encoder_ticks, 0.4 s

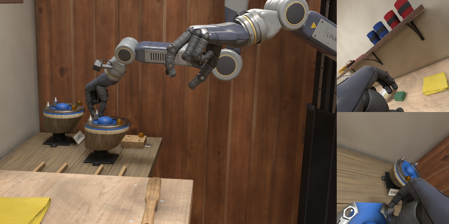R joints 19 12 15 80 -20 -58 29, 443 -479 143, 1 0 -100, 52 -85 0, 2, tips 11 34 124, 17 59 125, 7 44 63, -10 41 57, -22 41 51. L joints -13 -13 10 130 5 -49 -1, 453 168 361, 50 -7 -87, -86 7 -50, 36, tips 15 -21 125, 24 -72 125, 6 -72 125, -10 -40 66, -21 -39 59. Torso joints 819. Base. Camera 847 976 501, -40 -89 -23, -91 41 2
2268,2182,2222,2963,1823,1389,2378,2,11,34,124,17,59,125,7,44,63,-10,41,57,-22,41,51,1899,1895,2167,3522,2108,1488,2042,36,15,-21,125,24,-72,125,6,-72,125,-10,-40,66,-21,-39,59,819,0,0,2048

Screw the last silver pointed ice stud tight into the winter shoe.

2196,2254,2224,2881,1624,1234,2763,0,23,70,106,23,25,107,7,45,63,-11,44,55,-22,42,51,1900,1894,2168,3522,2111,1489,2040,36,15,-21,125,24,-72,125,6,-72,125,-10,-40,65,-21,-39,59,819,0,0,2048
